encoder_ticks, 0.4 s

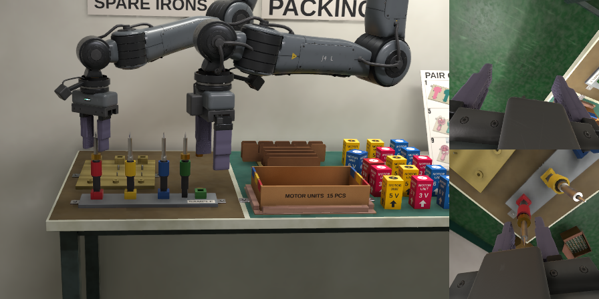R joints 23 -8 -15 60 17 -84 137, 543 -107 140, 0 0 -100, -68 73 0, 33. L joints -7 -5 8 110 -18 -102 9, 383 254 205, 0 0 -100, 0 -100 0, 94. Torso joints 648. Base. Camera 736 1310 528, -32 -91 -27, -94 33 3
2310,1953,1881,2733,2240,1092,3607,33,1964,1994,2137,3294,1846,886,2149,94,648,0,0,2048

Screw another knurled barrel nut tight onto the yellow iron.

2211,2018,1866,2967,2231,963,3517,33,1964,1994,2137,3295,1847,886,2150,94,648,0,0,2048
